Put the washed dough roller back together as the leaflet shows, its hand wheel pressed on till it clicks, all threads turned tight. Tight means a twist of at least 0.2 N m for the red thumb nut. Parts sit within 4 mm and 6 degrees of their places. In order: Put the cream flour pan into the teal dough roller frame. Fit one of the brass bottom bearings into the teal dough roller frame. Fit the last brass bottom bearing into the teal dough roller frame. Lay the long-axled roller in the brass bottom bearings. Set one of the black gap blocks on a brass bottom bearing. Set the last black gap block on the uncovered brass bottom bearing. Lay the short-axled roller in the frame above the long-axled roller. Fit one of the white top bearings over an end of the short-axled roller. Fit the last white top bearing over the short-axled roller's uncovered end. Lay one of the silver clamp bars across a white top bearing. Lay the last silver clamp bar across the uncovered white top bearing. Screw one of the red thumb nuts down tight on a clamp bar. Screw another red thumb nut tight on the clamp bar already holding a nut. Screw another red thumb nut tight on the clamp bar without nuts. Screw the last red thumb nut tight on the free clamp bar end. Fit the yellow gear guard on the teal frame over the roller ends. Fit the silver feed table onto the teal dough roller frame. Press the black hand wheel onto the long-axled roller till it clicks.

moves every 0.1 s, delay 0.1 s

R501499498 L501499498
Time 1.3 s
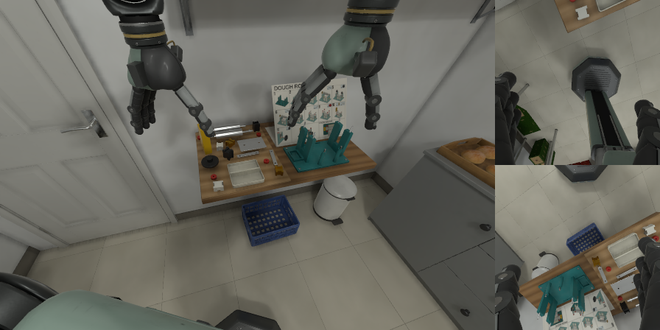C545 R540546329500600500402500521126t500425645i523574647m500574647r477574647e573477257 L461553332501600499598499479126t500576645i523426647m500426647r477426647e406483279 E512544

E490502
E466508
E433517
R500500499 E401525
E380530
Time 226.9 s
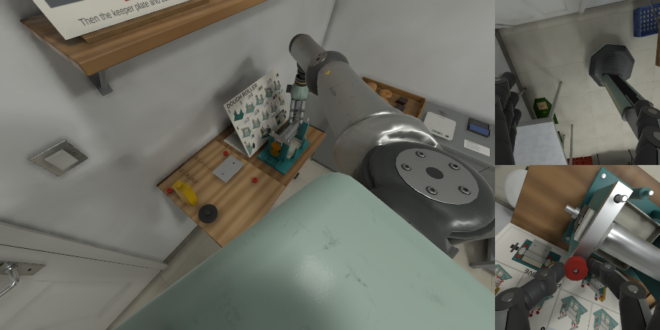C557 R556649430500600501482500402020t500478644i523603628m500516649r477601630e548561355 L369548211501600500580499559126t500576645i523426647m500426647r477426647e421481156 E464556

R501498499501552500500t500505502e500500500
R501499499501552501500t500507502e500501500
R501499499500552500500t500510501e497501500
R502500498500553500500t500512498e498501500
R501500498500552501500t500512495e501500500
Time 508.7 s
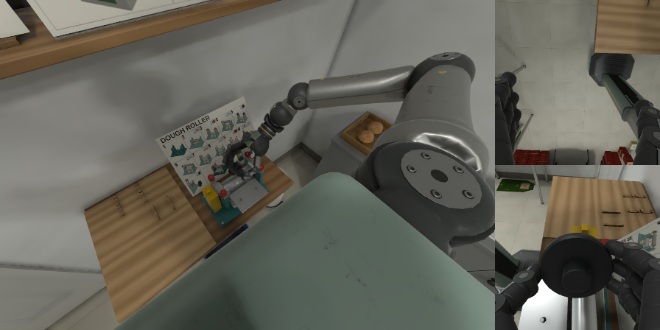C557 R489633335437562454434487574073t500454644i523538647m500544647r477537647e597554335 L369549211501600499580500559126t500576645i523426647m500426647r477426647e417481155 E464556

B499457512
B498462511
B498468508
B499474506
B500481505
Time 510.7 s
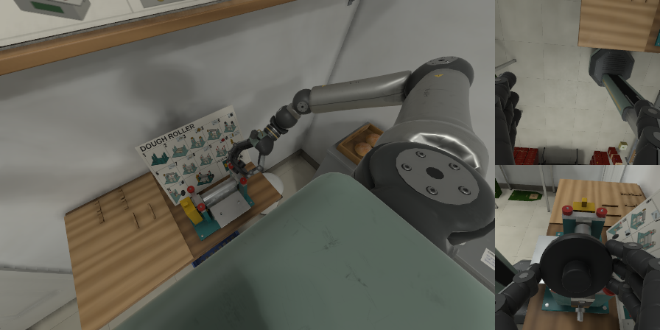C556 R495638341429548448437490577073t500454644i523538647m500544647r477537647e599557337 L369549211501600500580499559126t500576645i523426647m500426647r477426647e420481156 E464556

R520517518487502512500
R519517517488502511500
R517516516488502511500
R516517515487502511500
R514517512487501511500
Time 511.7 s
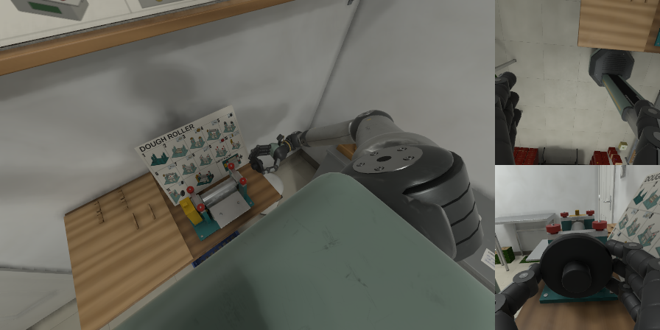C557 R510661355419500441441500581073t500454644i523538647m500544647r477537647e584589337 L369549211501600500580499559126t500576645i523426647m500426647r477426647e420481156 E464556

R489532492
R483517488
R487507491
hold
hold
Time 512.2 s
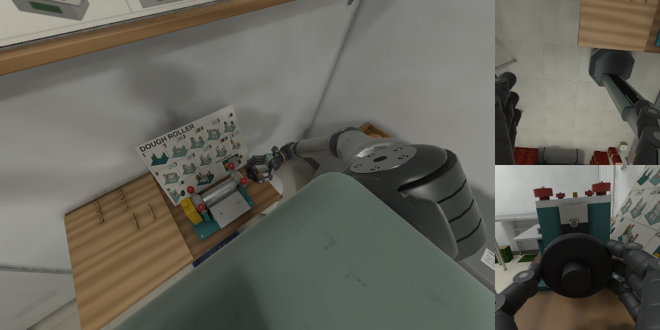C557 R505673352419500442442500581073t500454644i523538647m500544647r477537647e573601334 L369549211501600500580499559126t500576645i523426647m500426647r477426647e421481156 E464556

hold
hold
hold
hold
hold
R500499499
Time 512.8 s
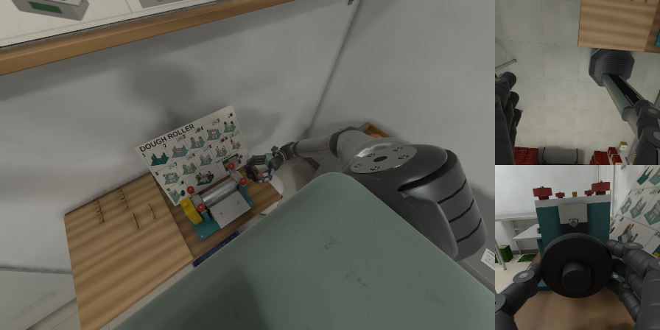C557 R505673352419500442442500581073t500454644i523538647m500544647r477537647e573601334 L369549211501600500580499559126t500576645i523426647m500426647r477426647e420481156 E464556

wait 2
R498502496
R496505494501501499500
R496504495
R498500497
R497499496
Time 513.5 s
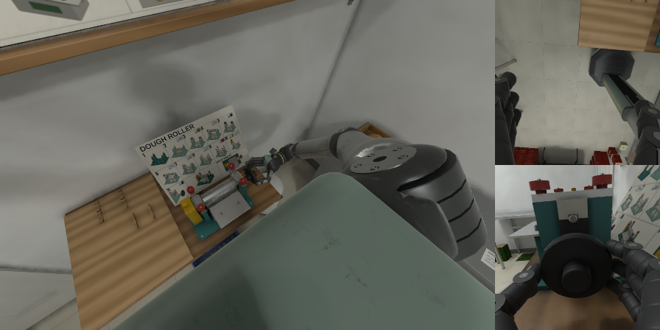C557 R504675350418501442442500582073t500454644i523538647m500544647r477537647e573601334 L369549211501600500580499559126t500576645i523426647m500426647r477426647e420481156 E464556

R496499496
hold
hold
hold
R497499496
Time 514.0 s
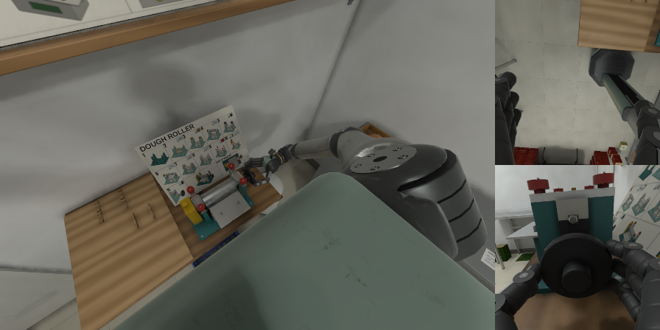C557 R502675349418501442442500582073t500454644i523538647m500544647r477537647e573601334 L369549211501600500580499559126t500576645i523426647m500426647r477426647e420481156 E464556

R493499494
R492499493
R492499493
R492498493
R490498492
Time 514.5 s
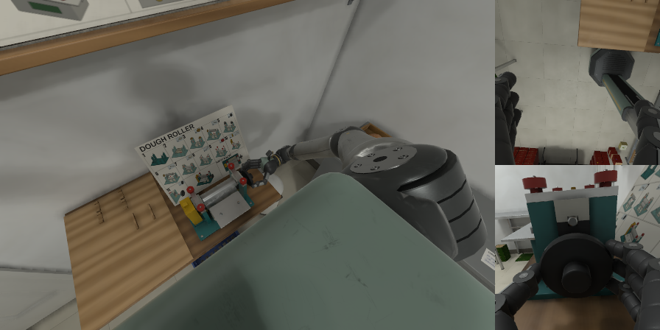C557 R500675347418502443443500582072t500454644i523538646m500544646r477537647e574601334 L369549211501600500580499559126t500576645i523426647m500426647r477426647e420481156 E464556

R488499490
R487498490
R487498490i500478495r500478495
R488498490
hold
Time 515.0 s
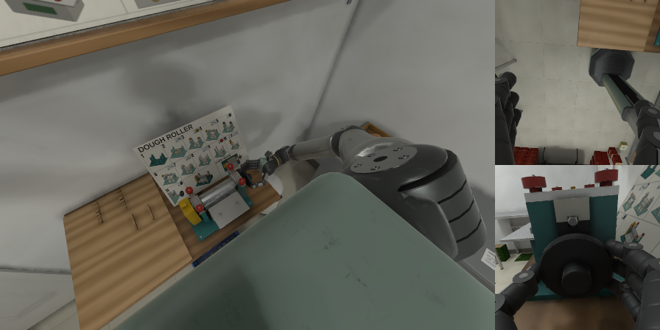C557 R498675346418502443443500582072t500453644i523538646m500544646r477536646e573600334 L368548211501600499580500559126t500576645i523426647m500426647r477426647e419481155 E464556

hold
hold
R492498493
R495498496
R498498498
R501498500
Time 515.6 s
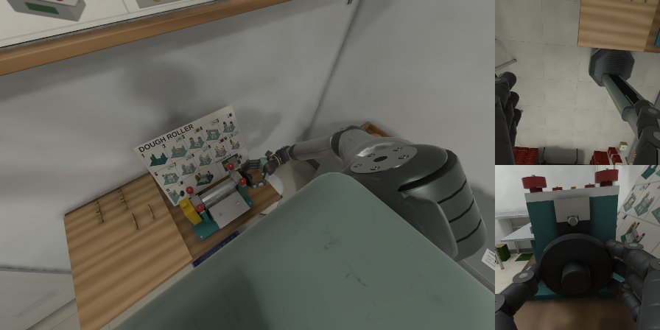C557 R499675347418502443443500582072t500453644i523538646m500543646r477536646e573601334 L368549211501600500580499559126t500576645i523426647m500426647r477426647e420481156 E464556

R503498501
R505498502
hold
hold
hold
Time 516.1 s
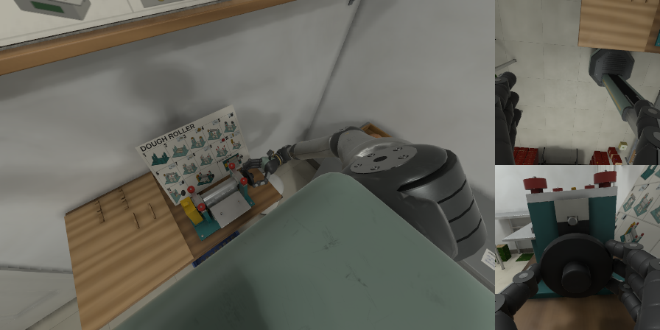C557 R501675348418501442442500582072t500453644i523538646m500544646r477537646e574601334 L369549211501600500581499559126t500576645i523426647m500426647r477426647e421481156 E464556

hold
R501499499t500532494i500483498m500483498r500483497
R499499498t500511500i500494500m500494500r500494500
Rt500499500i500501500m500501500r500501500
R499498498
hold
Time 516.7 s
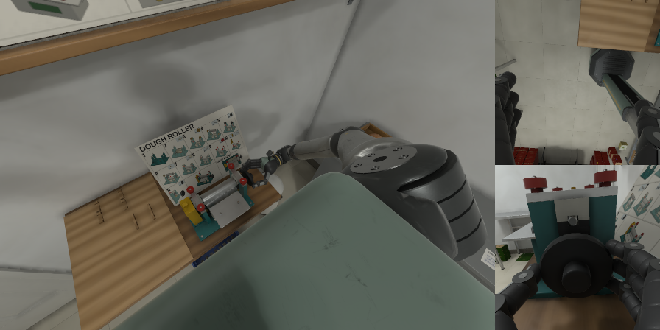C557 R500675348418501443443500582075t500452644i523539646m500545647r477538647e574601334 L369549211501600500580499559126t500576645i523426647m500426647r477426647e420481156 E464556

Rt500499500i500501500m500501500r500501500
Rt500498500i500503500m500503500r500502500
Rt500494500i500509500m500507500r500509500
Rt500491500i500513500m500509500r500517499
R502500500t500490500i500514500m500510500r500517499
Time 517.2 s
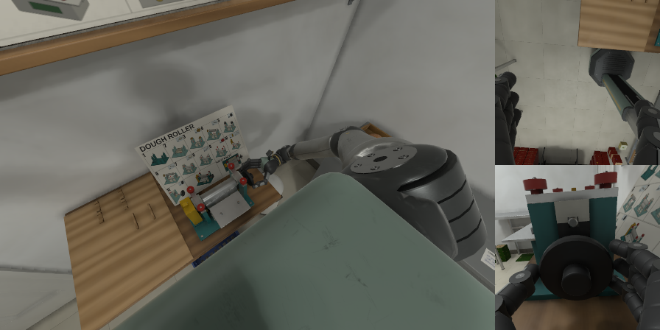C557 R500675348418501442442500582084t500448644i523545646m500550647r477544647e574601334 L369549211501600500580499559126t500576645i523426647m500426647r477426647e421481156 E464556

R510500506t500492501i500511500m500508500r500512500e498505497
R519498512t500496501r500505500
R527492517t500499500m500501500
R531485520t500501500i500501500
R527480518
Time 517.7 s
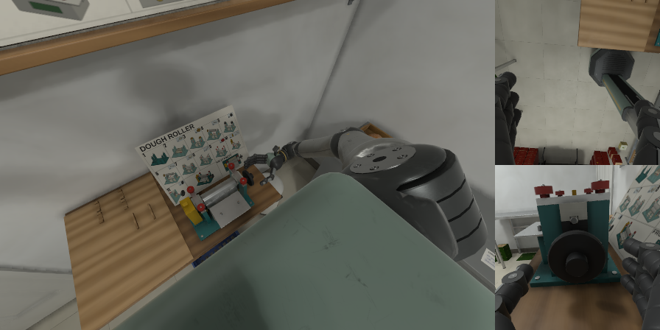C557 R509673354418501442442500582101t500440645i523558647m500558647r477558646e574601334 L369549211501600500580499559126t500576645i523426647m500426647r477426647e421481156 E464556

R521478513
R511485506
hold
R500499499
R500499499
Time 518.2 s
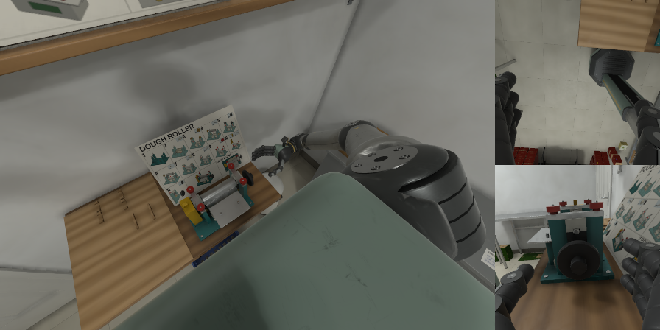C557 R516666359418501442442500582100t500441645i523558647m500558647r477558646e578596335 L369549211501600500580499559126t500576645i523426647m500426647r477426647e420481156 E464556

hold
hold
hold
hold
hold
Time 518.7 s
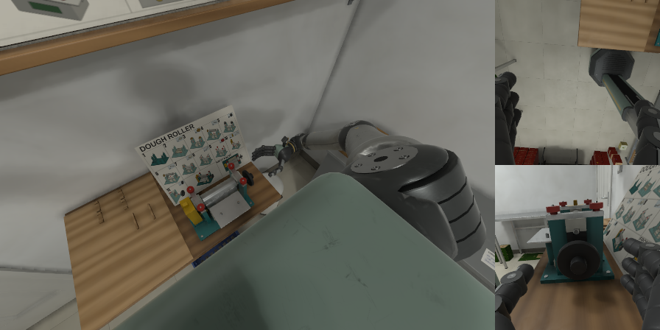C557 R516666359418501442442500582100t500441645i523558647m500558647r477558646e578596335 L369549211501600500580499559126t500576645i523426647m500426647r477426647e420481156 E464556

hold
hold
hold
hold
hold
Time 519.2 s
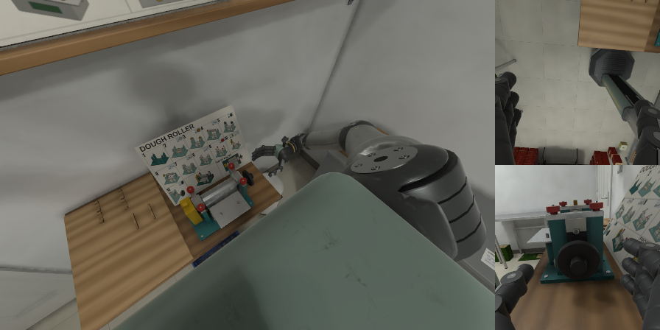C557 R516666359418501442442500582100t500441645i523558647m500558647r477558646e578596335 L369549211501600500580499559126t500576645i523426647m500426647r477426647e420481156 E464556

done
